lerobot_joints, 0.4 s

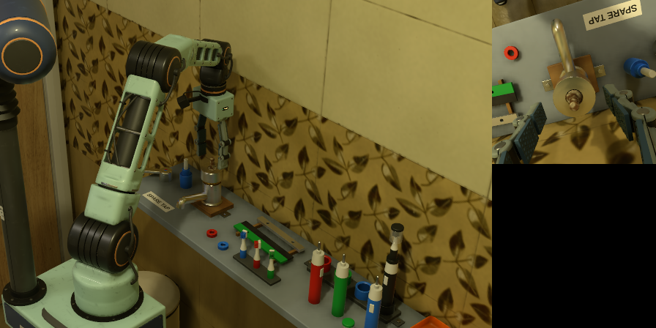R joints -16 30 8 83 -3 68 30, 533 203 158, -1 1 -100, 11 99 1, 76. Torso joints 286. Base. Camera -740 -1078 1181, 64 58 -50, 69 -73 3
{"j1.pos": -16.3, "j2.pos": 29.5, "j3.pos": 7.8, "j4.pos": 82.9, "j5.pos": -3.5, "j6.pos": 68.0, "j7.pos": 30.5, "grip.pos": 55, "t1.pos": 286.3, "forward.pos": 0.0, "left.pos": 0.0, "turn_left.pos": 0.0}

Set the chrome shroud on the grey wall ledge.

{"j1.pos": -16.7, "j2.pos": 31.6, "j3.pos": 7.5, "j4.pos": 85.9, "j5.pos": -4.1, "j6.pos": 63.1, "j7.pos": 30.8, "grip.pos": 33, "t1.pos": 286.3, "forward.pos": 0.0, "left.pos": 0.0, "turn_left.pos": 0.0}
